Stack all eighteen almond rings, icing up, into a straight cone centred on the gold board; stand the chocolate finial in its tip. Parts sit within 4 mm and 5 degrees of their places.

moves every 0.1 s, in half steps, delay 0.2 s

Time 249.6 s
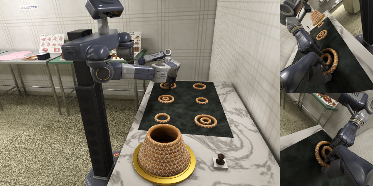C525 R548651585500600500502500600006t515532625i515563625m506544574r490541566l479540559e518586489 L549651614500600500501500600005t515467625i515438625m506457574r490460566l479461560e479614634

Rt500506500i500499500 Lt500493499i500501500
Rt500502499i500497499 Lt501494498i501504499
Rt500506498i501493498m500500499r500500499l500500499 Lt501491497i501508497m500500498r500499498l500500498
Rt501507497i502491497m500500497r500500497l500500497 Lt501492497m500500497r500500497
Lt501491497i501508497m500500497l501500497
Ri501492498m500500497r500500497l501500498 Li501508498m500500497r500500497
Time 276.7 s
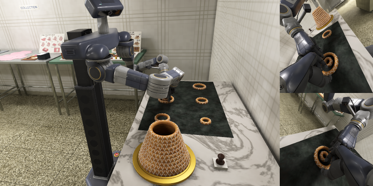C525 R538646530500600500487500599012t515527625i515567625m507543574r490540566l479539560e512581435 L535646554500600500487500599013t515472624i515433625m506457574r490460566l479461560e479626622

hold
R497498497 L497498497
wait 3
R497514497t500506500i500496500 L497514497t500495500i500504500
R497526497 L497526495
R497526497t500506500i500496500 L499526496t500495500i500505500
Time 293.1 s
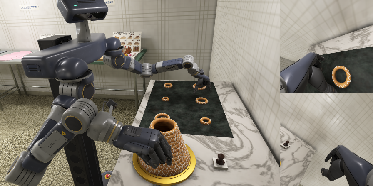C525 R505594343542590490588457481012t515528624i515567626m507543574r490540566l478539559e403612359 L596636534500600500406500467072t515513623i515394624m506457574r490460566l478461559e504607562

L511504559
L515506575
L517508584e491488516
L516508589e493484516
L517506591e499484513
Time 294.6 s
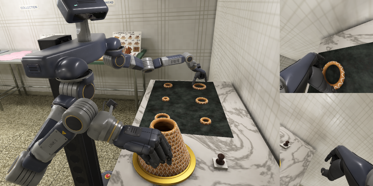C525 R505594343542590490588457481012t515528624i515567626m507543574r490540566l478539559e403612359 L608645586500600500406500467072t515513623i515394624m506457574r490460566l478461559e505598566

hold
hold
hold
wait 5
L496512501
L496526499
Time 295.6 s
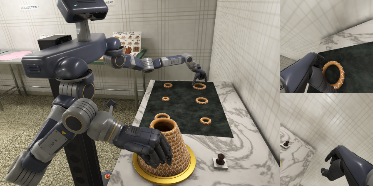C525 R505594343542590490588457481012t515528624i515567626m507543574r490540566l478539559e403612359 L608645586500600500406500467072t515513623i515394624m506457574r490460566l478461559e505599566

L496526499
L498516500
L498508500
hold
hold
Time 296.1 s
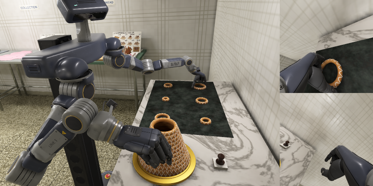C525 R505594343542590490588457481012t515528624i515567626m507543574r490540566l478539559e403612359 L607651586500600500406500467072t515513623i515394624m506457574r490460566l478461559e505601565

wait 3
Lt500489502i500511502
hold
Li500508501
Li500505501
Lt500494502i500507502m500500497r500499498l501500498
Lr500500497
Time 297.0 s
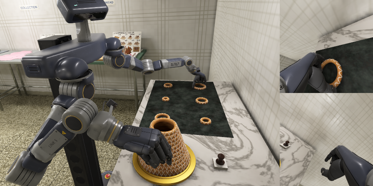C525 R505594343542590490588457481012t515528624i515567626m507543574r490540566l478539559e403612359 L607651586500600500406500467064t515508624i515400624m506457574r490460566l478461559e505601565

Lm500500497r500500497l500500497
Lm500500497r500500497
hold
hold
Li500506501r500499499l501499499
hold
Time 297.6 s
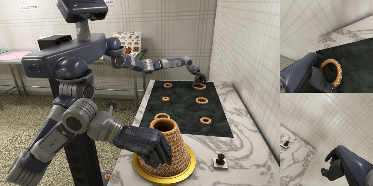C525 R505594343542590490588457481012t515528624i515567626m507543574r490540566l478539559e403612359 L607651586500600500406500467064t515508624i515400625m506457569r490460561l479460556e505601565

L498496498
L498488498
L494478493500502500500
L484470475500504500500e481500517
L472472451500508500500
L461482427500512500500
L453490412500514500500
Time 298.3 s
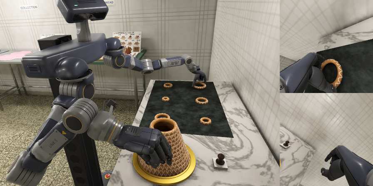C525 R505594343542590490588457481012t515528624i515567626m507543574r490540566l478539559e403612359 L606647584500600500405500468064t515508624i515400625m506457569r490459561l479460555e503601567

L450498407498516500500e460534505
L450498407498520500500e466530502
L450498405500522500500e471528498
L450500405500522502500e476526495
L450500407498522502500e480524492
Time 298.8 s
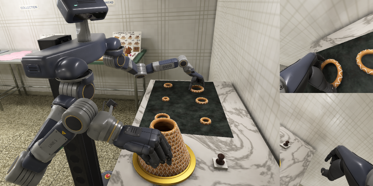C525 R505594343542590490588457481012t515528624i515567626m507543574r490540566l478539559e403612359 L594645561501600500402501482064t515508624i515400625m506457569r490459561l479460555e492610569

L450500407498524500500e484522491
L450500407498526500500e488518491
L450498407500526502500e491516490
L450498407500526502500e495514489
L452500406498528500500e499514488
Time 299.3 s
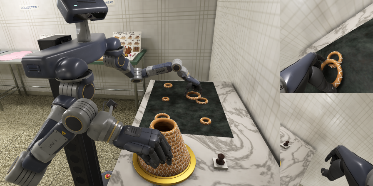C525 R505594343542590490588457481012t515528624i515567626m507543574r490540566l478539559e403612359 L581645535501600500400501504064t515508624i515400625m506457569r490459561l479460555e486617567

L452500406498528500500e504512489
L450498407500528500500e507510486
L450498409500528500500e513508485
L450498409498528500500e517506484
L450500407498530502500e522504481
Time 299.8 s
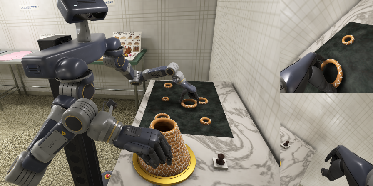C525 R505594343542590490588457481012t515528624i515567626m507543574r490540566l478539559e403612359 L569645511501600500404500527064t515508624i515400625m506457569r490459561l479460555e486620564

L450500409500530500500e526502478
L452500408500528500500e529502475
L452496408498528500500e537500471
L450492409498528500500e540496468
L451484413500528500500e547490465
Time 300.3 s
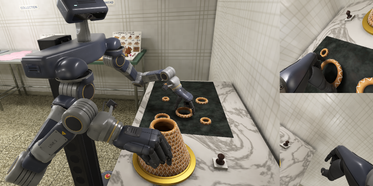C525 R505594343542590490588457481012t515528624i515567626m507543574r490540566l478539559e403612359 L554645483500600500416500555064t515508624i515400625m506457569r490459561l479460555e492622559

L454466416500526500500e557480460
L458448423498524500500e564470459
L465432434500522500500
L468420442500520500500
L470414447498518500500
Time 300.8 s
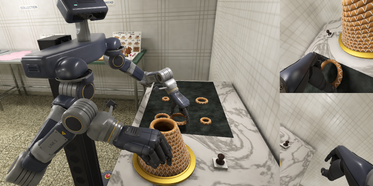C525 R505594343542590490588457481012t515528624i515567626m507543574r490540566l478539559e403612359 L543639461500600500431500572064t515508624i515400625m506457569r490459561l479460555e506617549

L472412451498516500500
L472414451500516500500e553436445
L469418445500516500500e548434440
L465430434500518500500e539442430
L458446425498520500500e529450422
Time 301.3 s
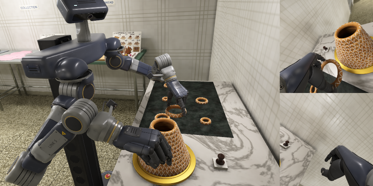C525 R505594343542590490588457481012t515528624i515567626m507543574r490540566l478539559e403612359 L534615444500600500447500584064t515508624i515400625m506457569r490459561l479460555e523602534

L455466418498518500500t501494501
L452482415500518500500
L454494414500516500500
L457502421498514500500
L465504436498510498500
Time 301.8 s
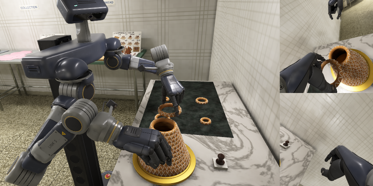C525 R505595343542590490588457480012t515528624i515567626m507543574r490540566l478539559e403612358 L524603424500600500460500592064t516508624i515400625m506457569r490459561l479460555e530590512

L474502457498506498500e496486464
L484500477e498490480
L492498494498502500500
hold
L498498502
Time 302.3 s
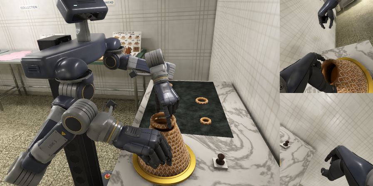C525 R505595342542590490588457481012t515528624i515567626m507543574r490540566l478539559e403612359 L515603406500600500470500595065t516508624i515400625m506457569r490459561l479460555e529586498

hold
hold
L502510500
L506520499
L504518501
L500510502
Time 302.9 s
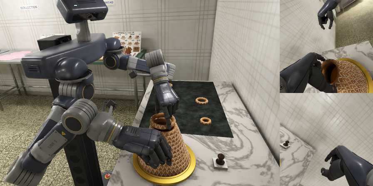C525 R505595343542590490588457481012t515528624i515567626m507543574r490540566l478539559e403612359 L514603406500600500471500596065t516508624i515400625m506457569r490459561l479460555e529587498

L498504502
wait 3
Lt500497501i500503501
Lt500499500i501500500
L498498502t500501500i500499500
L498494502t500503500i500497500
L497488503t500504499i500497499
L497482503i500495499m500500501r500500501l500500501
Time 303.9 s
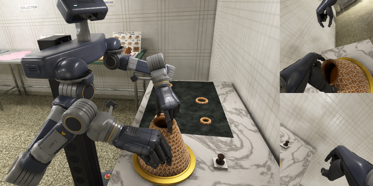C525 R505595343542590490588457481012t515528624i515567626m507543574r490540566l478539559e403612359 L516607405500600500470500596066t516509624i516399625m506457569r490459561l479460555e528589499

L498472502m500500503r500500502l500501502
L499464506i500498500m500500504r500501503l500501503
L498460519t499500500m500500504r500501503
L500460537t499499500r500500502l500500502
L505470569500498500500r500500502e511492547
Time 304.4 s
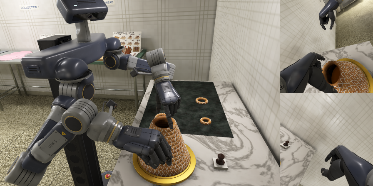C525 R505595343542590490588457481012t515528624i515567626m507543574r490540566l478539559e403612359 L516601405500600500470500596073t516513623i515393623m506457572r490460563l479460557e529586497

L507486595e510506572
L508494605500498500500
L508500605500498500500
L507512601502498500500
L506526599502496502500
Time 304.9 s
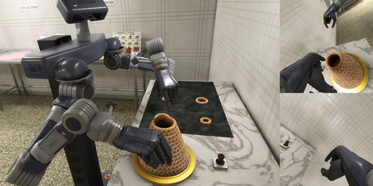C525 R505595343542590491588457481012t515528624i515567626m507543574r490540566l478539559e403612358 L517595422500600499469501595071t515512623i516395624m506457574r490460566l478460559e531586512

L506544591e469552589
L507558583500498500500
L504572573502498500500
L504582563
L505584556500498500500
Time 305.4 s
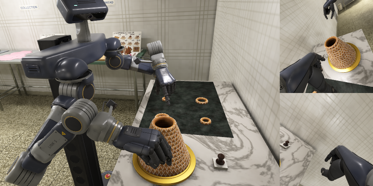C525 R505595343542590491588457481012t515528624i515567626m507543574r490540566l478539559e403612359 L519604450500600499467501594071t515512623i516395624m506457574r490460566l478460559e524600536

L504586554500498500500e407570558
L502584555
L503582557500498500500
L504578561
L506570560e395536526
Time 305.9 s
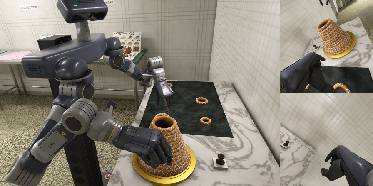C525 R505594343542590491588457481012t515528624i515567626m507543574r490540566l478539559e403612359 L521627466500600500465500594071t515512623i516395624m506457574r490460566l478460559e500621552

L504554554502498500500
L504536546
L503520530
L500508516
hold
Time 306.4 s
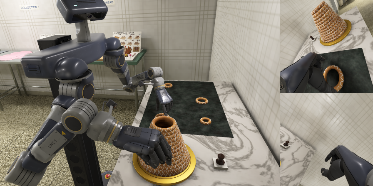C525 R505594343542590490588457481012t515528624i515567626m507543574r490540566l478539559e403612359 L522644480500600500464500593071t515512623i516395624m506457574r490460566l478460559e474630558

L499500504
hold
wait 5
L498512502t500496501i499502500
L499526504t500489501i499505501
L499526504i500505501
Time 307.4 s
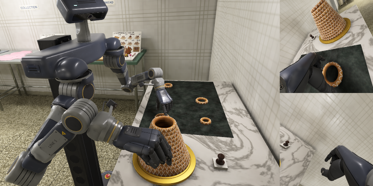C525 R505594343542590490588457481012t515528624i515567626m507543574r490540566l478539559e403612359 L523645482500600500464500593071t515512623i516395624m506457574r490460566l478460559e471630559

L498518502t500492501i500502500
L498510500t500493501i500496499
Lt500495501i500496499
Lt500493501i500499500m500500498r500499498l501500499
Lt500495501i500503501m500500497r500500497l500500498
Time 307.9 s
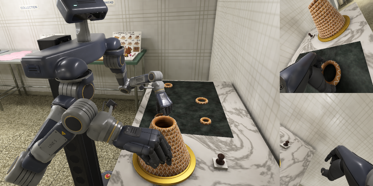C525 R505594343542590490588457481012t515528624i515567626m507543574r490540566l478539559e403612359 L523650483500600500464500593057t515502624i515404626m506457574r490460566l478460559e467632558

Lm500500497r500500497l500500497
Lm500500497r500500497
Ll500500498
Lm500500498r500499498
hold
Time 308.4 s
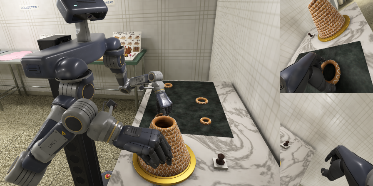C525 R505595343542590490588457481012t515528624i515567626m507543574r490540566l478539559e404612358 L523651483500600500464500593056t515500625i515402626m506457570r490460562l478460556e467632558

hold
L498492502
L500482498
L504472483
L510468463
L518472436
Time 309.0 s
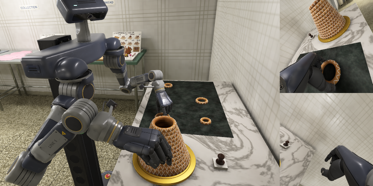C525 R505595343542590490588457481012t515528624i515567626m507543574r490540566l478539559e404612358 L523648482500600500464500593055t515499625i515401626m506457568r490459561l478460555e469631558

L523474419500502500500
L518460416
L511442424500502498500e608456459
L507426433e601446458
L503418440498502498500e592442452
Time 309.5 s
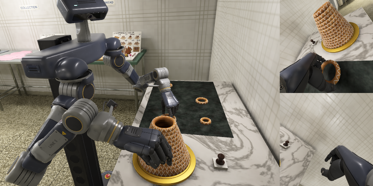C525 R505595343542590490588457481012t515528624i515567626m507543574r490540566l478539559e404612358 L528639463499600501465499594055t515499625i515401626m506457568r490459561l478460555e493627550

L499416443e582440446
L497416443498502500500e575436442
L495414444
L493416444500502500500
L490424437
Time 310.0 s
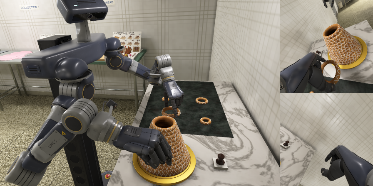C525 R505595343542590490588457481012t515528624i515567626m507543574r490540566l478539559e403612359 L529616446500600500467500594055t515499625i515401626m506457568r490459561l478460555e518610536

L484436428498502498500
L475454419498504498500
L470472414e512456419
L464488414500502500500e505464423
L459498419
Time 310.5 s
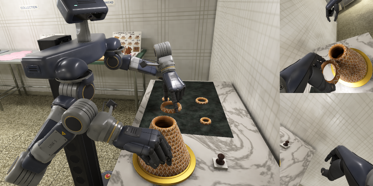C525 R505595343542590490588457481012t515528624i515567626m507543574r490540566l478539559e403612359 L525600428500600500469500595055t515499625i515401626m506457568r490459561l478460555e529594515

L463502435
L469502454
L480502476
L490500490
L496498499498502500500
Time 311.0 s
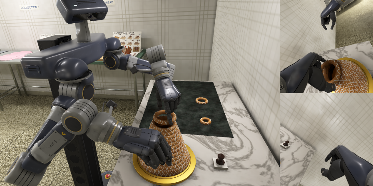C525 R505595342542590490588457480012t515528624i515567626m507543574r490540566l478539559e403612359 L515599407500600501470499595055t515499625i515401626m506457568r490459561l478460555e528587497

hold
hold
hold
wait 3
L499500504
hold
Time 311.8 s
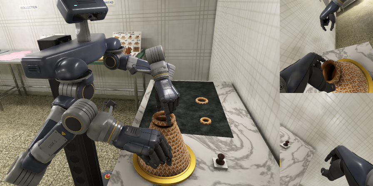C525 R505595343542590490588457481012t515528624i515567626m507543574r490540566l478539559e403612359 L515599406500600500470500595055t515499625i515401626m506457568r490459561l478460555e528587495

hold
hold
L498508502
L499518504
L499516504
L499510504
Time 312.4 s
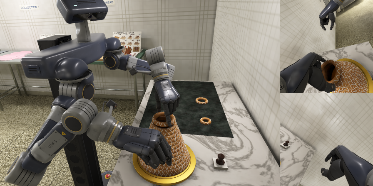C525 R505595343542590490588457481012t515528624i515567626m507543574r490540566l478539559e403612359 L515601406500600500470500595055t515499625i515401626m506457568r490459561l478460555e528588496

hold
hold
hold
Lt500498500i500502500
L498498502t501500500i500499500
Lt500502500i500499500
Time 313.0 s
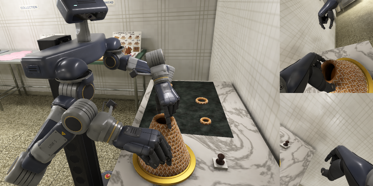C525 R505595343542590490588457481012t515528624i515567626m507543574r490540566l478539559e403612359 L515603406500600500470500596055t515499625i515401626m506457568r490459561l478460555e528590497

L498494502i500499500
L498488502
L498482502t500505500m500500502r500500502l500500502
L497472503t500505500m500500504
L499464506t500504500m500500504e505472497
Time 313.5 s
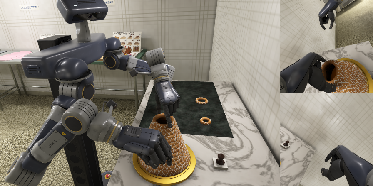C525 R505595343542590490588457481012t515528624i515567626m507543574r490540566l478539559e403612359 L515601406500600500470500595058t515502625i515400625m506457568r490459561l478460555e528589496

L508460519500498500500t500502500m500500503r500500502l500500502
L521462538500496500500m500500502l501501502
L539474565500494500500r500500502l501500502
L553488586500494500500i500499500r500500502l501500501
L558496593500492500500
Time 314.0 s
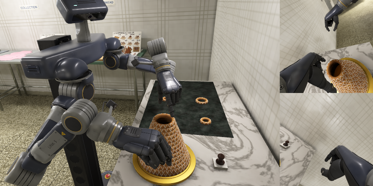C525 R505595342542590490588457480012t515528624i515567626m507543574r490540566l478539559e403612359 L517593410500600500469500595064t515507624i515400625m506457573r490459564l478461558e530584498

L558502593500490500500r500501501e500520582
L556512592500488500500e494522583
L556520592502488500500
L555528590502488500500
L555536588500488500500
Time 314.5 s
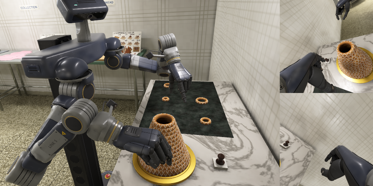C525 R505595343542590490588457481012t515528624i515567626m507543574r490540566l478539559e403612359 L535593436500600499459500591064t515507624i515400625m506457574r490460566l479461559e530589520

L553544586500488500500
L552546585500486500500e462540566
L552548585502486500500
L550548585502486500500
L550548583500486500500
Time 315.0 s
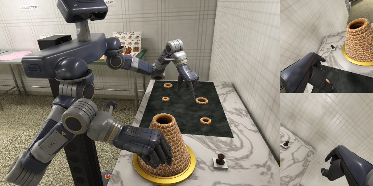C525 R505594343542590491588457481012t515528624i515567626m507543574r490540566l478539559e403612359 L549603458500600499450500586064t515507624i515400625m506457574r490460566l479461559e522601539

L552548583500486498500
L552548585500488498500
L552546585500488500500e464520531
L552546583502486500500e469514527
L552548583502486500500e472514521
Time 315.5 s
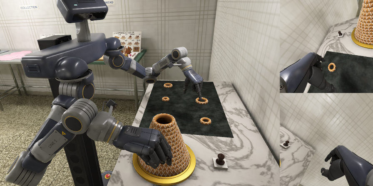C525 R505595343542590490588457481012t515528624i515567626m507543574r490540566l478539559e403612359 L565618483500600499438501579064t515507624i515400625m506457574r490460566l479461559e510611551

L552548583500488500500e475514516
L552546585500488498500e480510513
L552546583500490498500e486506509
L550548583500490500500e491502506
L549548581500490500500e497498505
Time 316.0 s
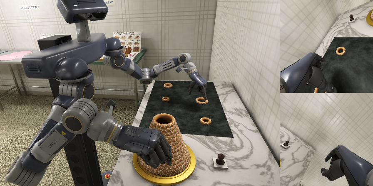C525 R505594343542590490588457481012t515528624i515567626m507543574r490540566l478539559e403612359 L580631506500600500429500571064t515507624i515400625m506457574r490460566l479461559e502615556

L548544575502492498500e503494503
L539536561502494498500e507492503
L527528545
L514516527
L507506513
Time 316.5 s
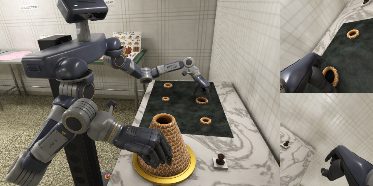C525 R505594343542590490588457481012t515528624i515567626m507543574r490540566l478539559e403612359 L592644525500600500425500566064t515507624i515400625m506457574r490460566l479461559e502614558

L501502504500498500500
L498500500500498500500
L498498500
hold
hold
hold
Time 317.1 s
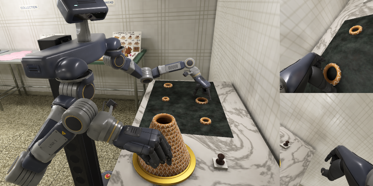C525 R505594343542590490588457481012t515528624i515567626m507543574r490540566l478539559e403612359 L594645528500600500424500565064t515507624i515400625m506457574r490460566l479461559e502614558

hold
L498498498
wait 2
L498500500
hold
L498506500t500495500i500503500
L498520502i500503500
L498526502t500496500
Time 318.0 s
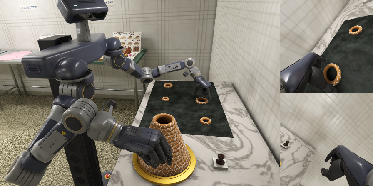C525 R505594343542590490588457481012t515528624i515567626m507543574r490540566l478539559e403612359 L594645528500600500424500565064t515507624i515400626m506457574r490460566l479461559e503614557

L498522500t500496500
L498514500t500496500i500496498
L498506500t500496500i500493498
Lt500496500i500491498
Lt500496500
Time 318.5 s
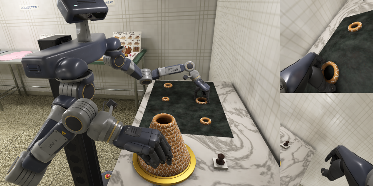C525 R505594343542590490588457481012t515528624i515567626m507543574r490540566l478539559e403612359 L594651528500600500424500565052t515499625i515407627m506457574r490460566l479461559e502616556

Lt500496500
Lt500496500
Lt500496500
Lt500496500
Lt500496500
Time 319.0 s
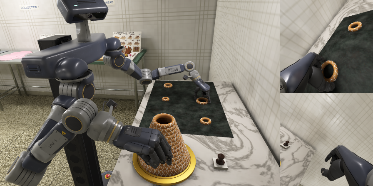C525 R505594343542590490588457481012t515528624i515567626m507543574r490540566l478539559e403612359 L594651528500600500424500565051t515494625i515399625m506457574r490460566l479461559e502616556

hold
Lt500497500
Lt500497500
Lt500497500
L498494500t500499500i500503501
L498484500t500498500i500504501m500500498r500500498l500500498
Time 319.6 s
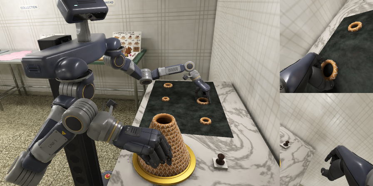C525 R505594343542590490588457481012t515528624i515567626m507543574r490540566l478539559e403612359 L594651528500600500424500565046t515489625i515398625m506457574r490460566l479461559e502616556

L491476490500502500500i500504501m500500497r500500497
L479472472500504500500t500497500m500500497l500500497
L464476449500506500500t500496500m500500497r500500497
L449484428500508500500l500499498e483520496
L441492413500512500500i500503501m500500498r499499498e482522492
